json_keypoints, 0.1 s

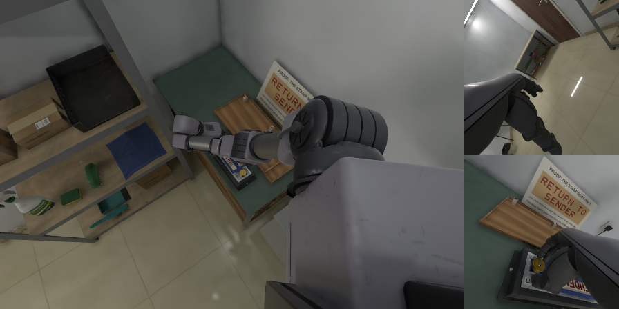R 315 -540 858, -4 -3 -100, -89 -45 5, 33, tips 16 24 124, 23 72 125, 5 72 126, -11 40 64, -27 39 57. L 277 280 933, -1 34 -94, -92 -37 -12, 96, tips 15 12 123, 26 -105 124, 5 -106 125, -16 -106 122, -40 -102 103. Base. Head -83 66. Camera 167 -59 1751, 5 -40 -91, -99 -12 0
{"right": {"points": [319.3, -537.1, 978.2, 338.6, -528.4, 857.1, 291.1, -552.6, 859.5], "thumb": [15.9, 23.6, 123.8], "index": [22.8, 72.2, 125.0], "middle": [5.0, 71.6, 125.6], "ring": [-11.4, 40.3, 64.1], "little": [-27.3, 38.5, 56.8]}, "left": {"points": [277.7, 239.8, 1045.5, 223.3, 259.0, 925.4, 330.2, 301.8, 939.8], "thumb": [15.1, 12.0, 123.1], "index": [25.9, -105.4, 124.4], "middle": [5.0, -106.2, 125.3], "ring": [-16.1, -106.2, 121.7], "little": [-39.7, -102.0, 103.2]}, "base": [0.0, 0.0, 0.000], "head": [-1.449, 1.151]}

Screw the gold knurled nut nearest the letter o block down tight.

{"right": {"points": [318.5, -538.0, 979.2, 334.2, -523.9, 858.1, 296.3, -561.3, 860.5], "thumb": [15.8, 23.4, 123.9], "index": [22.8, 71.3, 125.0], "middle": [5.0, 71.4, 125.6], "ring": [-11.4, 39.9, 65.9], "little": [-27.4, 38.0, 59.1]}, "left": {"points": [277.3, 240.0, 1045.5, 222.9, 259.2, 925.4, 329.7, 302.0, 939.8], "thumb": [15.0, 12.0, 123.1], "ring": [-16.1, -106.4, 121.7]}, "base": [0.1, -0.1, 0.000]}
